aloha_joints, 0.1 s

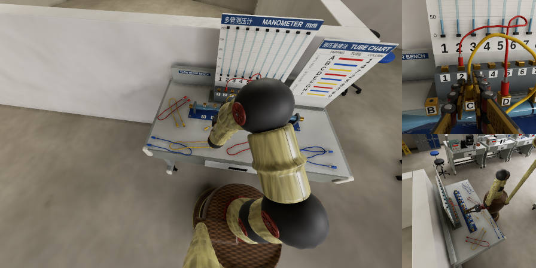R joints -25 6 43 118 -142 73 -9, 622 101 118, 98 -19 -11, -18 -98 2, 12. Torso joints 72. Base. Camera 39 199 747, 50 5 -87, 10 -100 0
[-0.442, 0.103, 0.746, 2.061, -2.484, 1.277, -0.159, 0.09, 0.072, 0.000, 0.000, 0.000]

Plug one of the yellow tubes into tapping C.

[-0.442, 0.115, 0.754, 2.058, -2.485, 1.272, -0.151, 0.00, 0.072, 0.000, 0.000, 0.000]
